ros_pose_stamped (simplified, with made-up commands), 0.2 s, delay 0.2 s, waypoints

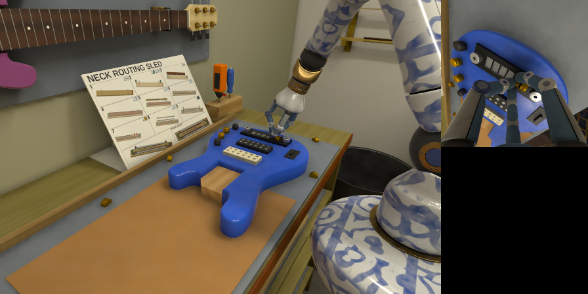R 462 -248 86, 31 9 -94, -95 8 -31, 9, tips 0 -6 143, 14 2 146, -16 3 147. Base. Camera 139 558 459, 49 -75 -45, -83 -56 3
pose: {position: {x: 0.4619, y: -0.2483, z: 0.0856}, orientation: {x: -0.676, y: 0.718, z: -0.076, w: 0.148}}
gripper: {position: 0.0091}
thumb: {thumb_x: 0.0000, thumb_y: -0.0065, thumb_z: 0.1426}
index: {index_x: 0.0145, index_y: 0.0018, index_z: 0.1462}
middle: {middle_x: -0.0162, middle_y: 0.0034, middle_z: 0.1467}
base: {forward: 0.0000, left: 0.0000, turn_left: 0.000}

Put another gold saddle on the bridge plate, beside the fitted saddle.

pose: {position: {x: 0.4625, y: -0.2451, z: 0.0829}, orientation: {x: -0.680, y: 0.710, z: -0.133, w: 0.130}}
gripper: {position: 0.0000}
index: {index_x: 0.0012, index_y: 0.0009, index_z: 0.1408}
middle: {middle_x: -0.0024, middle_y: 0.0013, middle_z: 0.1408}
base: {forward: 0.0001, left: 0.0009, turn_left: 0.000}
